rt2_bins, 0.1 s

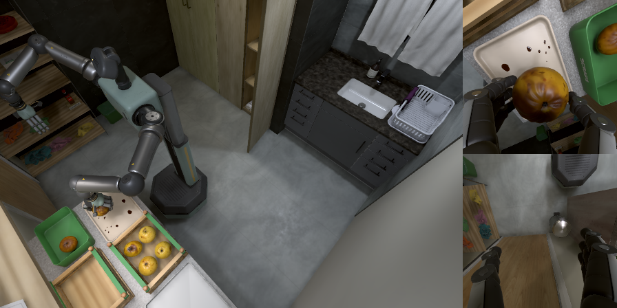R 505 -453 1212, 0 0 -100, 0 100 0, 126, tips 0 -75 145, 23 74 147, 0 74 147, -23 74 147. L 528 215 1085, 9 -8 -99, 86 -49 11, 86, tips 0 54 145, 23 -45 147, 0 -50 147, -23 -45 147. Base. Camera 367 1065 2427, -38 -37 -85, -70 71 0

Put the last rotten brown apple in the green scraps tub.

0 128 128 128 128 128 128 0 128 128 128 128 128 128 128 128 128 128 128 128 138 123 128 124 126 142 110 128 128 128 128 128 128 128 128 128 128 128 128 128 128 128
